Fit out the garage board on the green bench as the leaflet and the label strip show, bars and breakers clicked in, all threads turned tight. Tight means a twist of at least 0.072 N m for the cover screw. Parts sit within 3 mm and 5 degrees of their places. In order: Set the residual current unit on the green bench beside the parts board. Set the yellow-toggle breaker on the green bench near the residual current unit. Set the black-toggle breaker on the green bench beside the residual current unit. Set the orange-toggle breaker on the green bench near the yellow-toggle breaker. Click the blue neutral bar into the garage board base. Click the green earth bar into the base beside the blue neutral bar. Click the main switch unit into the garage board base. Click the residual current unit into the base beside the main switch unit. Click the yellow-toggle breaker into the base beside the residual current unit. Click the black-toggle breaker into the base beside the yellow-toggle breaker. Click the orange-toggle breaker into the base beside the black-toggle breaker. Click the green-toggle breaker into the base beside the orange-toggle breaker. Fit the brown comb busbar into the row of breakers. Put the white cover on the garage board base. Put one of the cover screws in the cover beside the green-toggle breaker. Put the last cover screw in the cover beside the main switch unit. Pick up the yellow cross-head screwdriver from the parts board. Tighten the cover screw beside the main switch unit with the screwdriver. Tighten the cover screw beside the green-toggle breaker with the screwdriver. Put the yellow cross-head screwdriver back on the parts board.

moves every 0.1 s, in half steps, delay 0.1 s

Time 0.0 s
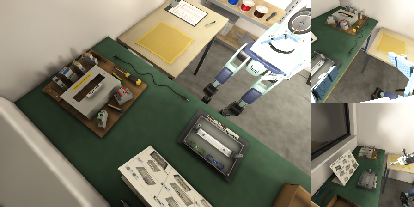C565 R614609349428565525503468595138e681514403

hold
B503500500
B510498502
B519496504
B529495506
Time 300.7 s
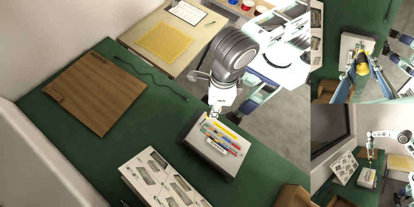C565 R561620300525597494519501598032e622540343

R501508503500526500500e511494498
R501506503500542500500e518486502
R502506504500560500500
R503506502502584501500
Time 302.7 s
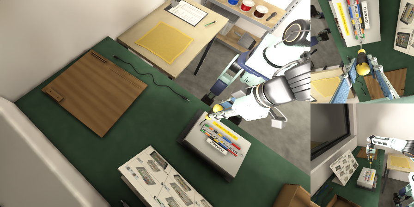C565 R565621298482597518435502424032e661545317

R493506496503618502500e430574465
R492506497503618502500e421562483
R493504500502614501500e424550496
R494504501502596501500
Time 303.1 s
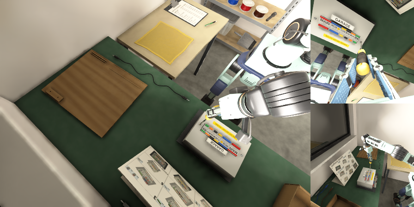C565 R563621297505597525401503511032e641562310

R497504501503570502500
R500498500503534502500
R502492501502500501500
R502486501500470500500
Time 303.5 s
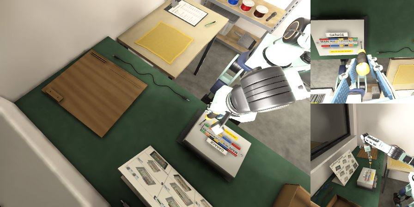C565 R563621297512596523409502541032e636564311

R504486500500446500500
R507490500500422500500
R509492501500402500500e571466496
R509494501500394500500e579458503
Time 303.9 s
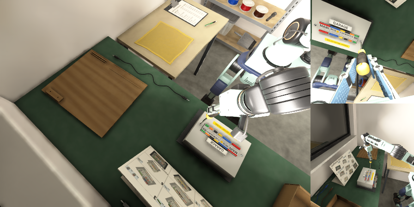C565 R564618297498597526401502485032e647558310

R508496503500390500500e576446518
R506498506501392498500e567438533
R505498508501392498500e554432546
R503498507500392500500e539428561
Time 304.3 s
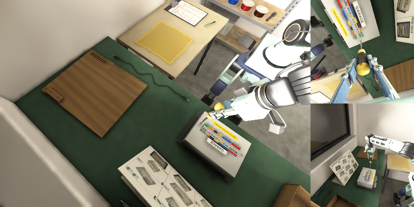C565 R565618298480597516443502418032e662545317

R503500507500392500500
R502500508501392498500
R499498509501392498500
R497498508499392497500e467446581
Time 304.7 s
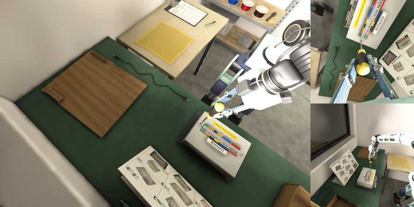C565 R565618300474597500510503401032e664533329

R496498507498390499500e459460571
R494500506500390500500
R493500503500392500500
R493498503500392500500
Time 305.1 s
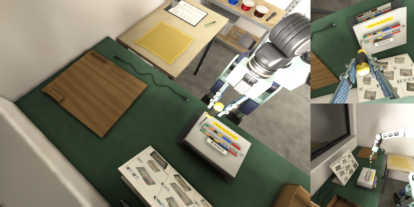C565 R564618301483597481579502439032e655524345

R493498500498390499500
R493498500499392497500e438522493
R492500497500392500500
R493500496500390500500
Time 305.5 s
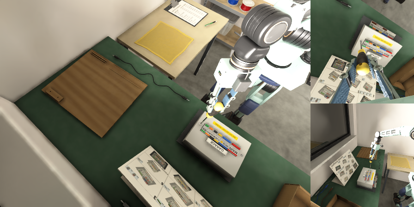C565 R563618301505597476597501526032e639528347

R493500496498392499500
R493500496498392499500
R494500494498396499500e450544478
R496500495498412499500
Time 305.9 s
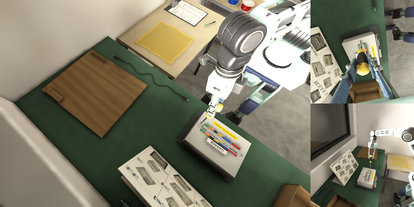C565 R561617300522597487548501588032e626536344

R496502495498436499500
R496500500499464502500
R499498502499488502500
hold
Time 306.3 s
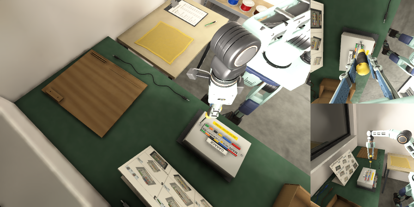C565 R560618300525597494519501598032e622540342

R501500498
hold
hold
R500506500498500499500
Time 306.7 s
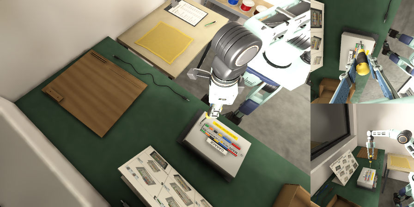C565 R561618300525597494519501598032e622540342

R500512500
R501512498
R503508499
R503506499
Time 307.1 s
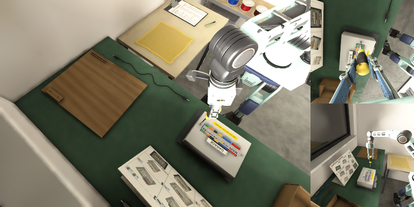C565 R561620299525596493519502598032e622540342

R503506499500502500500
R501508498500512500500
R502508501500524500500
R501510503498542499500
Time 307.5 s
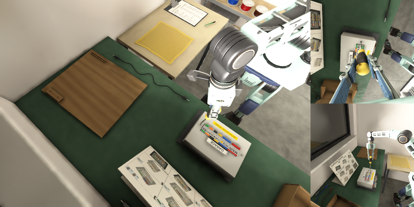C565 R561621300525597492525502597032e622540342

R502510504498560499500
R503508502500586500500e541468510
R506510502501606498500e557462511
R506510502501616498500e565460513
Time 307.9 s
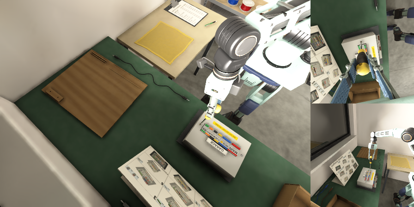C565 R562621301515596478577502563032e631532345

R508510503501618498500
R509510501501618498500
R508510498501620498500
R508510498501618498500e565488484
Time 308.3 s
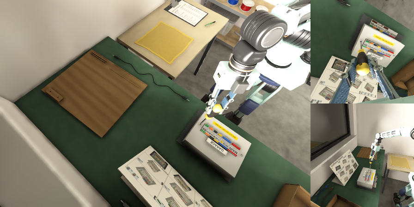C565 R564621301492596474598503480032e647525348

R507510497502618497500e562502466
R508512495502618497500e558514449
R506512494501618498500e553530432
R504510493501618498500e548548414
